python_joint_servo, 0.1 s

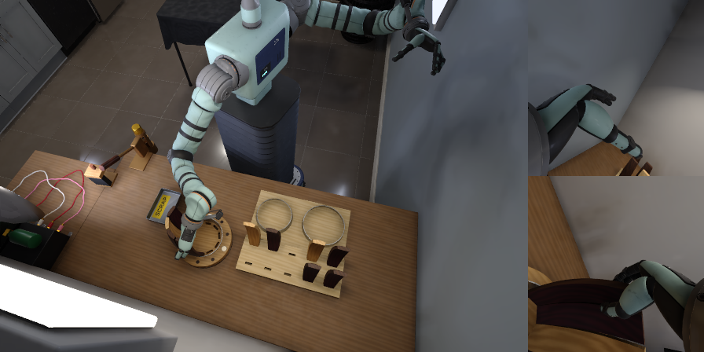R joints -14 43 41 107 40 -117 60, 188 -707 209, -40 -28 -87, 43 -90 9, 32, tips 13 17 104, 18 62 105, 4 62 105. L joints 74 38 -27 92 87 -52 94, 540 -21 603, -4 -98 -22, -99 7 -15, 81, tips 13 10 103, 18 -89 104, 3 -89 105. Torso joints 382. Base. Camera 581 -717 1115, -31 37 -88, 82 57 -5
right.servo_j([-0.240, 0.750, 0.724, 1.866, 0.694, -2.045, 1.044])
right.gripper.move(0.032)
right.move_thumb(0.013, 0.017, 0.104)
right.move_index(0.018, 0.062, 0.105)
right.move_middle(0.004, 0.062, 0.105)
left.servo_j([1.285, 0.655, -0.472, 1.610, 1.515, -0.913, 1.640])
left.gripper.move(0.081)
left.move_thumb(0.013, 0.010, 0.103)
left.move_index(0.018, -0.089, 0.104)
left.move_middle(0.003, -0.089, 0.105)
torso.move(0.382)
base.move(0.000, 0.000, 0.000)

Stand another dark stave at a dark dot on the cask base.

right.servo_j([-0.180, 0.770, 0.791, 1.915, 0.782, -2.206, 1.039])
right.gripper.move(0.034)
right.move_thumb(0.013, 0.016, 0.104)
right.move_middle(0.004, 0.063, 0.105)
left.servo_j([1.284, 0.654, -0.472, 1.610, 1.515, -0.913, 1.639])
